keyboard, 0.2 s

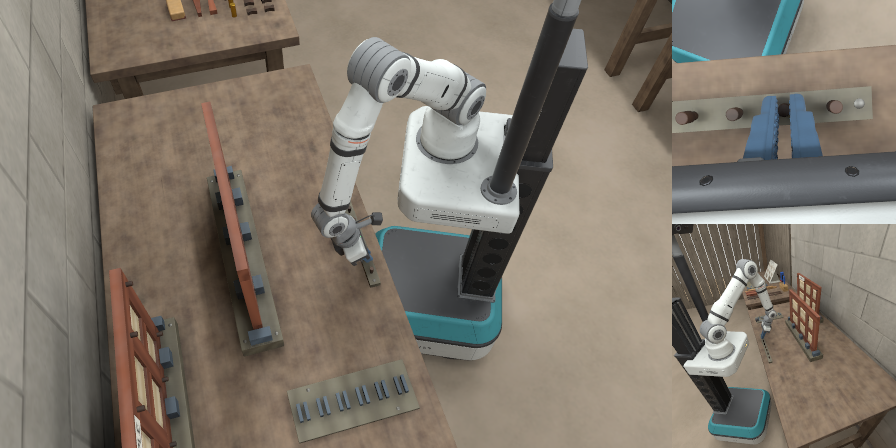R 73 1296 796, 41 90 11, 27 0 -96, 9. Base. Camera 1334, 0 82 57, 100 0 0

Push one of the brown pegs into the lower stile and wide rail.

> x9
